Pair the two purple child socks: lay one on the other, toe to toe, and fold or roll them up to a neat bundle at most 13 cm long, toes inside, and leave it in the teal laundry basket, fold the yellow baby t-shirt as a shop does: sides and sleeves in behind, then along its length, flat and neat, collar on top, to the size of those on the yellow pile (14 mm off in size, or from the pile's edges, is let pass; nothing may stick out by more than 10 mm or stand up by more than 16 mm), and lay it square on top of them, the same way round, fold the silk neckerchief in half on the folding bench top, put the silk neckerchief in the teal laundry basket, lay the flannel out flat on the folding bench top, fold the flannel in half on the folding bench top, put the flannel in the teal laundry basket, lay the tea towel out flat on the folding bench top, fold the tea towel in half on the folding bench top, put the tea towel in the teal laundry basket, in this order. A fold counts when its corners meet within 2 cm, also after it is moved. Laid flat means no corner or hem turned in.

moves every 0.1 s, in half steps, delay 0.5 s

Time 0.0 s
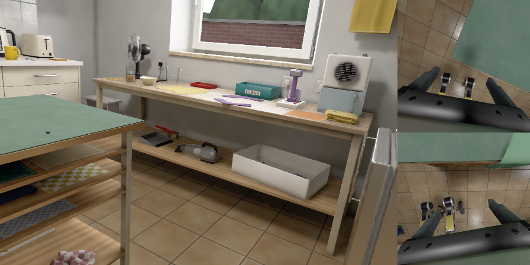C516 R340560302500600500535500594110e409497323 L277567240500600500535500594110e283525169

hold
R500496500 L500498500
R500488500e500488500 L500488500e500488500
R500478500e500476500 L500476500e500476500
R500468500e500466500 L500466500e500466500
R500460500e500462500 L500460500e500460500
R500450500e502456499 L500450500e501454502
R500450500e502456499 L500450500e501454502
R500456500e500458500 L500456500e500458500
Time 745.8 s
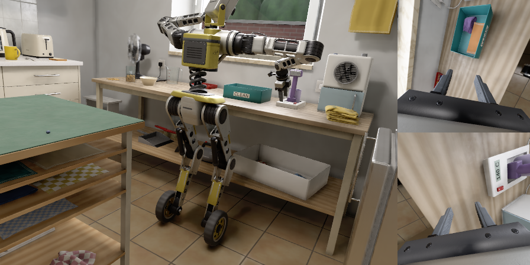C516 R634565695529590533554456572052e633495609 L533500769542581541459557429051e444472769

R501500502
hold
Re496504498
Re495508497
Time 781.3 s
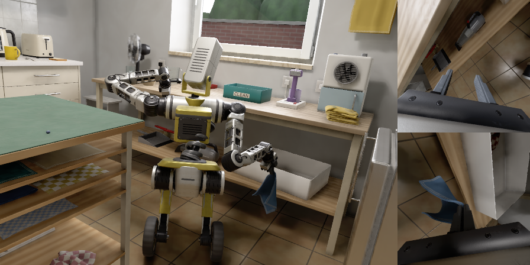C516 R623666652541582541555443561003e551624578 L460585724513581557505557418051e385558675

R500458500e500458500 L500460500e500458500
R500458500e500458500 L500458500e500458500
R500460500e500458500 L500460500e500458500
R500460500e500458500 L500460500e500458500
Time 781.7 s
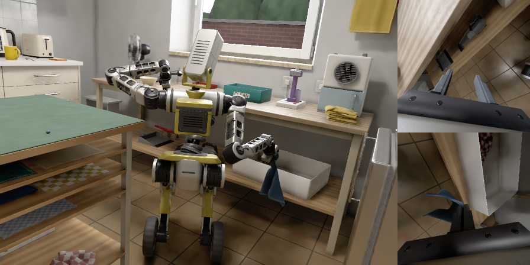C516 R623654652540582541555443561003e552614577 L460573724513581557505557418051e385548676

R500458500e500456500 L500458500e500458500
R500454500e502456499 L500454500e500456500
R500456500e500456500 L500456500e500456500
R500456500e500456500 L500456500e500456500
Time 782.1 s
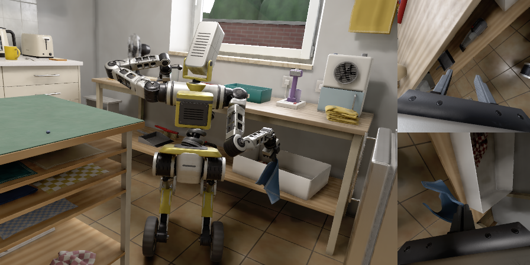C516 R623646652540582541555443561003e552605577 L460565724513581557505557418051e385539676

R500458500e500456500 L500458500e499456498
R500456500e500456500 L500458500e500456500
R500458500e500456500 L500458500e500458500
R500456500e500456500 L500456500e500456500
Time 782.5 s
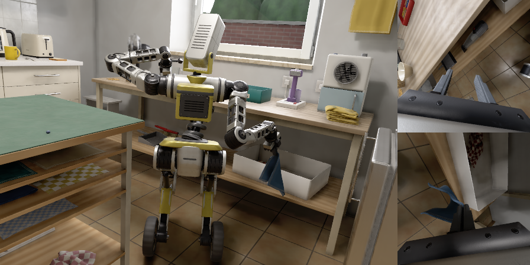C516 R623637652540582541555443561003e552595577 L460555724513581557505557418051e385529676

R500456500e500456500 L500454500e500456500
R500456500e500456500 L500456500e500456500
R500456500e500456500 L500458500e500456500
R500456500e500456500 L500456500e500456500
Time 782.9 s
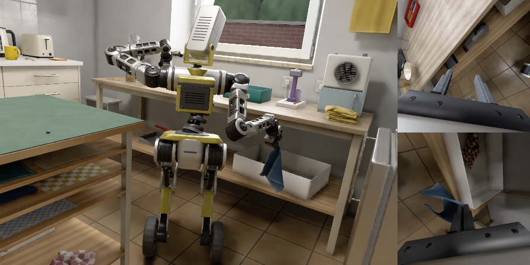C516 R623627652540582541555443561003e552586577 L460546724513581557505557418051e385520676

R500456500e502456499 L500454500e500456500
R500458500e499456498 L500458500e500458500
R500456500e500456500 L500456500e500456500
R499456498e500456500 L500456500e499456498
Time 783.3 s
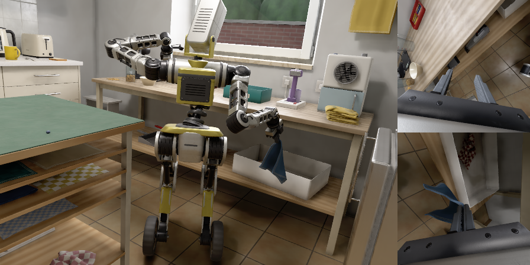C516 R623618652540582541555443561003e552576577 L460537724513581557505557418051e385510676

R500458500e500458500 L500458500e499458498
R500458500e502456499 L500458500e500458500
R500456500e502456499 L500456500e500456500
R500456500e500458500 L500456500e500456500
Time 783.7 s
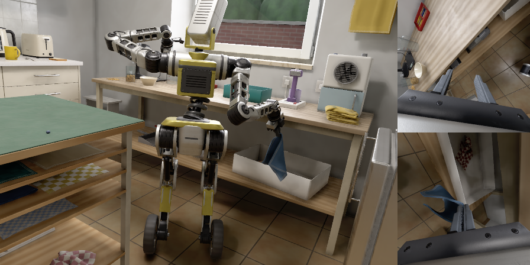C516 R623608652540582541555443561003e552566577 L460527724513581557505557418051e385501676

R500460500e498458501 L500460500e500458500
R500458500e500456500 L500458500e500458500
R500458500e500456500 L500458500e500458500
R500458500e500456500 L500458500e500456500
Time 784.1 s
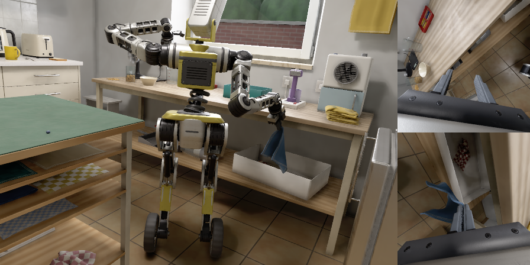C516 R623598652540582541555443561003e552557577 L460516724513581557505557418051e385491676

R500462500e498458501 L500462500e499458498
R500468500e497460503 L500468500e499462498
R500474500e497470503 L500476500e499470498
R500482500e498480501 L500482500e500480500
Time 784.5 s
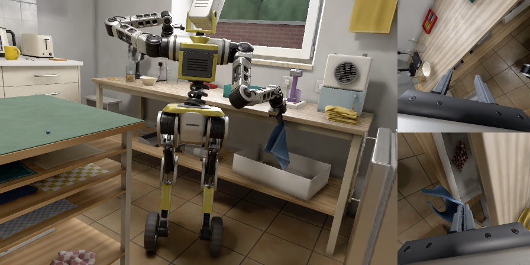C516 R623590652540582541555443561003e552548577 L460508724513581557505557418051e385482676

R500488500e502488499 L500486500e500488500
Re502496499
hold
hold
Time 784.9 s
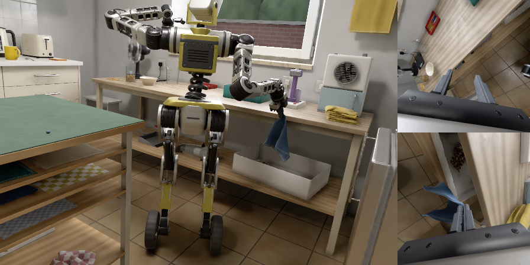C516 R623583652541582541555443561003e551540578 L460501724513581557505557418051e385474675

hold
hold
hold
hold
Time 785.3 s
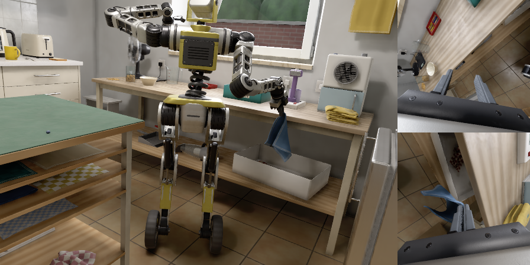C516 R623581652540582541555443561003e551538578 L460500724513581557505557418051e385473675

hold
hold
hold
hold
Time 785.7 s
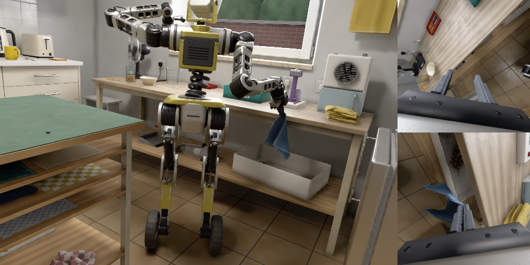C516 R623581652540582541555443561003e551538578 L460500724513581557505557418051e385473675

hold
hold
hold
hold
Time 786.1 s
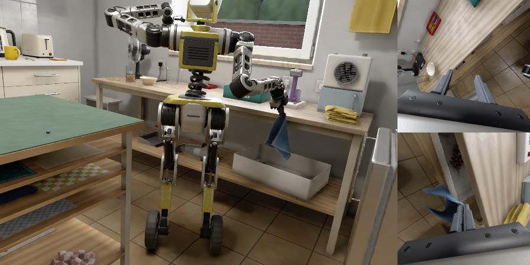C516 R623581652540582541555443561003e551538578 L460500724513581557505557418051e385472675

hold
hold
hold
hold
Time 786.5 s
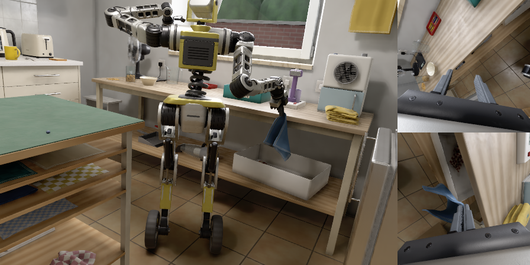C516 R623581652540582541555443561003e551538578 L460500724513581557505557418051e385472675

hold
hold
hold
hold
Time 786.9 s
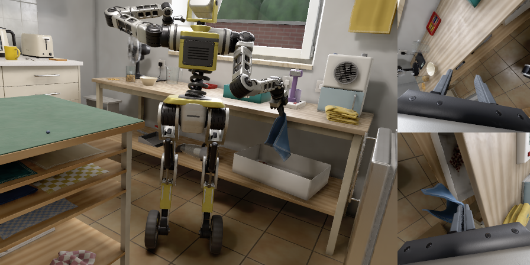C516 R623581652540582541555443561003e551538578 L460500724513581557505557418051e385472675

hold
hold
hold
hold
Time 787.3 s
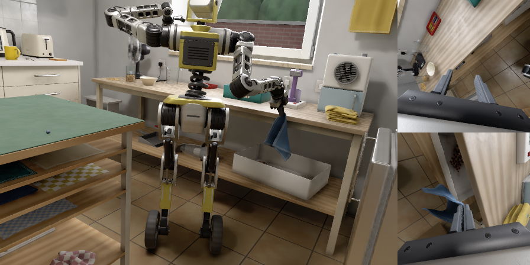C516 R623581652540582541555443561003e551538578 L460500724513581557505557418051e385472675

hold
hold
hold
hold
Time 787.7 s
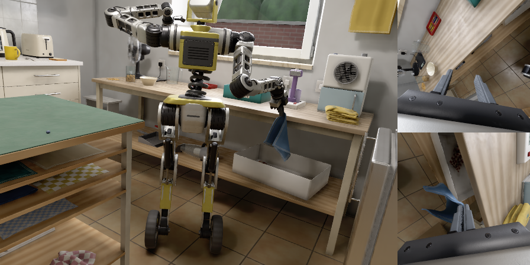C516 R623581652540582541555443561003e551538578 L460500724513581557505557418051e385472675

hold
hold
hold
hold
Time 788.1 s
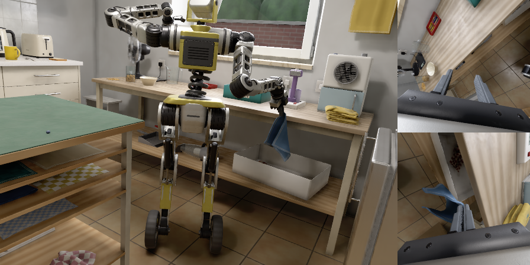C516 R623581652540582541555443561003e551538578 L460500724513581557505557418051e385472675

hold
hold
hold
hold
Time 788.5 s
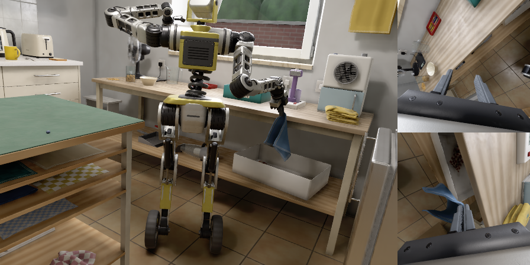C516 R623581652540582541555443561003e551538578 L460500724513581557505557418051e385472675

hold
hold
hold
hold
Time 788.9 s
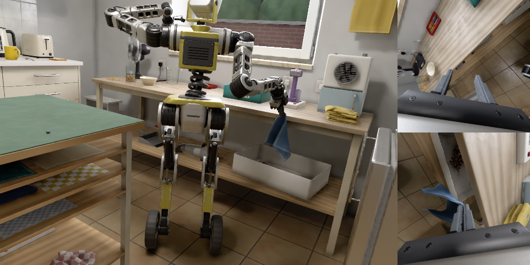C516 R623581652540582541555443561003e551538578 L460500724513581557505557418051e385472675

hold
hold
hold
hold
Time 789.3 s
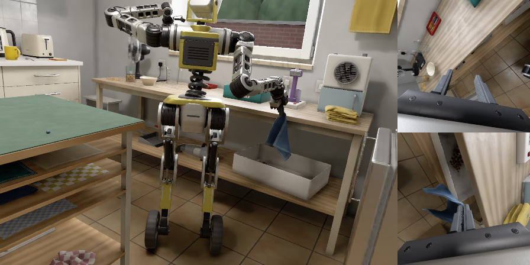C516 R623581652540582541555443561003e551538578 L460500724513581557505557418051e385472675

hold
R487508509495500504500 L505516503498500494500
R474518519491500505500 L512532508495500491503
R464526528488498508500 L515546511492500488500
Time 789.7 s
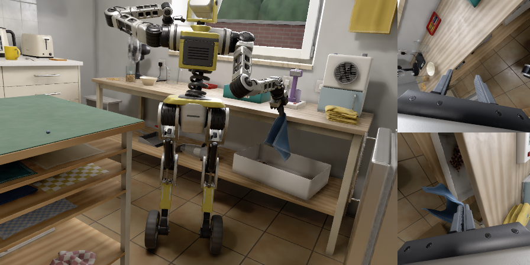C516 R623581652540582541555443561003e551538578 L460500724513581557505557418051e385472675

R454530536486498512500 L519552513491500484500
R446530541485496513500 L520560512490500479500
R441528545485496513500 L522564513490500479503
R438524545488496513500e518532534 L523570512488500479500
R437518546488496513500e515532537 L526572509486500478500
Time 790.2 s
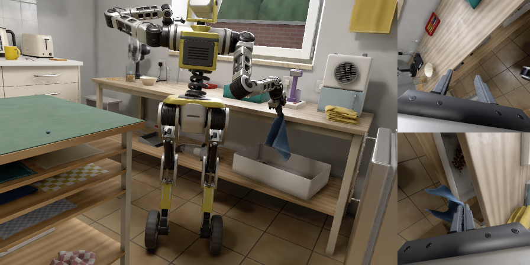C516 R619585656537585536556448564003e551542581 L463506725518582555508554416054e385476676

R437508546491494511500 L524572506488500476500
R440502543492494509500 L521566506490500479500
R462500527e530508511 L513542502494500487500
Re564486483 L506514500
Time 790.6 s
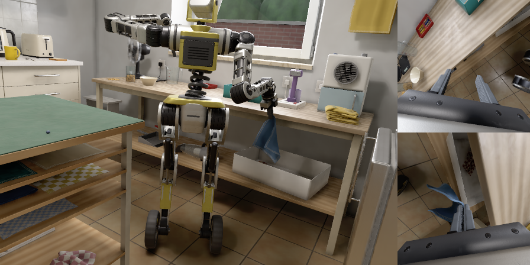C516 R608590664530591529559459570003e554549588 L467517728529582549514547413057e384483677

Re580472471
Re583468474
Re584464481
R499500498e585462488
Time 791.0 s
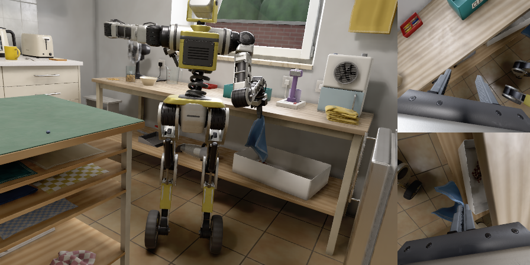C516 R595592673522595524559468574003e557554595 L471532729541581542521536409057e383490677

Re584460494
Re582456501 Le500492500
Re580454508
Re577452513
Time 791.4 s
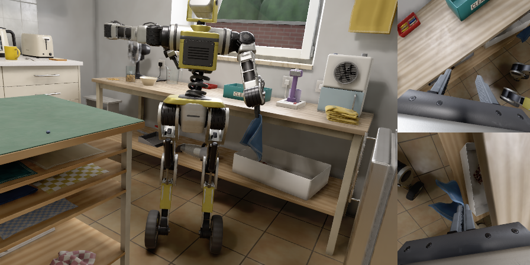C516 R595592674522595524559468574003e575547589 L472533729542580542521536409057e383490677

Re575450520
Re572448526
R502500499e568446531
Re566444538
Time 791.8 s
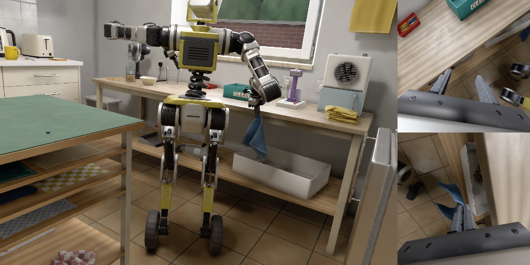C516 R595592673522595524559468574003e592538589 L472533729542581542521536409057e383489677

Re562446545
R491500505498500501500e554458551 L502506499499500498503
R465496524495498504500e537500563 L510530499495500491500
R440492543495494507500 L516554500490500482500
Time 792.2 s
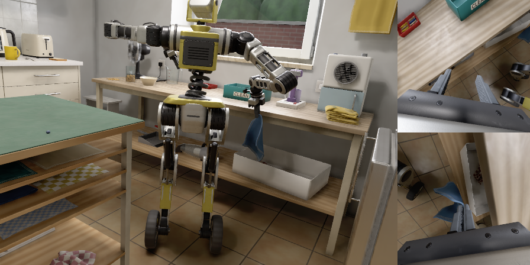C516 R595592674522595524559468574003e608527594 L472533729542581542521536409057e383489677

R426490552494494508500 L515560496489500481500
R423488552495492507500 L513556491492500481500
R422486550496492508500 L514558483493500480500
R424484549498494507500 L514560480493500477500
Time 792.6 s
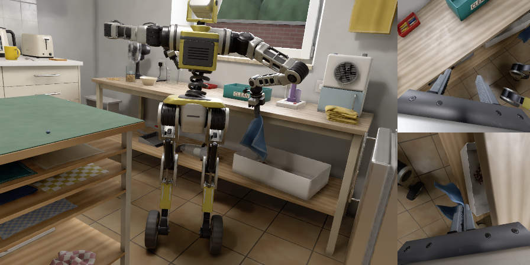C516 R592592675521595523559469575003e619520605 L473535729544580540522534409060e383490677

R428482548500496503500 L513560476495500475500
R431478545500496500500 L515560471495498475500
R431468545502496499500 L514560467495498475500
R433460544503496497500 L513558468498500476500
